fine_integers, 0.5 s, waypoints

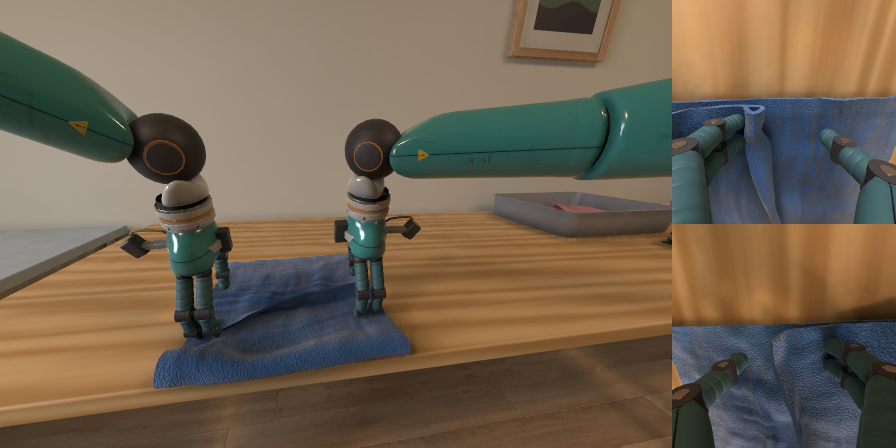R 553 -107 33, 24 -1 -97, -97 0 -24, 76, tips 0 -45 146, 12 48 146, -12 48 146. L 542 125 33, 23 0 -97, 97 0 23, 75, tips 0 45 145, 12 -47 147, -12 -48 147. Base. Head -9 17. Camera 199 -14 261, 94 -14 -30, -15 -99 0
55267,-10737,3345,-20986,20955,-2610,7625,0,-4549,14560,1152,4768,14637,-1151,4804,14628,54164,12504,3302,21011,20961,2441,7532,0,4496,14511,1152,-4737,14702,-1152,-4754,14674,0,0,0,-1485,3016

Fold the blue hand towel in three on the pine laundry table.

56110,-10732,3422,-20950,20911,-2681,6933,0,-4635,14481,1151,4081,14697,-1151,4156,14729,55019,12432,3336,20982,20906,2509,6879,0,4515,14495,1151,-4086,14720,-1152,-4108,14722,1,0,0,-1475,3030
